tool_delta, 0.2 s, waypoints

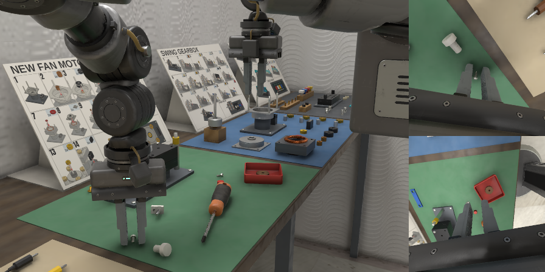R 114 149 943, 0 100 0, 92 0 -40, 18. L -117 329 598, 1 100 -1, -99 0 -15, 16. Base. Camera 345, 0 26 96, 100 1 0

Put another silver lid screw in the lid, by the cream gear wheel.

R500500500 L500500504500500499500 B500500500
